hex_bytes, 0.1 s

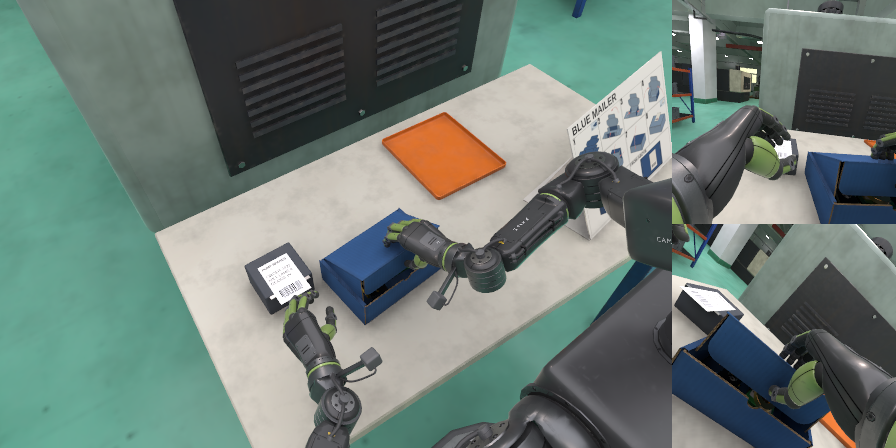R 85 862 624, -32 86 40, -63 -51 58, 44, tips 15 17 124, 21 77 125, 4 75 125, -12 71 122, -28 73 109. L -79 819 475, 17 50 85, 73 51 -45, 25, tips 15 -27 124, 21 -67 126, 4 -67 126, -12 -67 122, -28 -69 110. Base. Camera 989, -5 77 63, 100 6 0

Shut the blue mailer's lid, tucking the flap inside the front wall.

8057D38297827DF7F79038008008008008008008008008008008008008008008008037FE807800800800BCE800800800800800800800800800800800800800800800800800800
